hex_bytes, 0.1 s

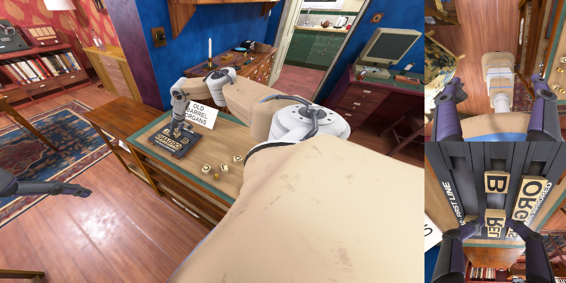R -205 541 605, -29 94 19, -53 1 -85, 31, tips 0 -25 146, 0 23 146. L -294 271 63, 0 100 0, 53 0 85, 126, tips 0 75 146, 0 -74 147. Base. Head -58 45. Camera 610, 0 71 70, 100 0 0

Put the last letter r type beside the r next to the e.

81380683B7FA8017F4DFD800800800800800800800800800800800800000800800800800800800800800800800800
